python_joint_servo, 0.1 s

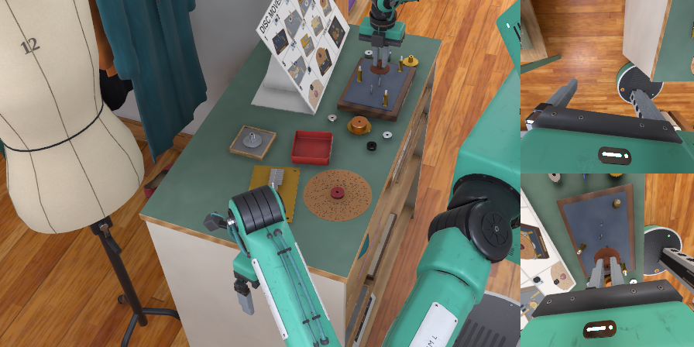R joints 115 58 -114 112 -79 83 -50, 529 -305 125, -1 0 -100, -98 -20 1, 13. L joints -51 84 79 125 104 -115 33, 348 487 225, 0 0 -100, 0 -100 0, 110. Torso joints 608. Base. Camera -75 965 1209, 44 -52 -73, -82 -57 -9
right.servo_j([2.006, 1.008, -1.990, 1.959, -1.372, 1.447, -0.879])
right.gripper.move(0.013)
left.servo_j([-0.883, 1.464, 1.385, 2.183, 1.817, -2.014, 0.568])
left.gripper.move(0.110)
torso.move(0.608)
base.move(0.000, 0.000, 0.000)

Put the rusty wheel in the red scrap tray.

right.servo_j([2.047, 0.925, -1.970, 1.934, -1.307, 1.470, -0.831])
right.gripper.move(0.000)
left.servo_j([-0.884, 1.465, 1.385, 2.181, 1.817, -2.014, 0.567])
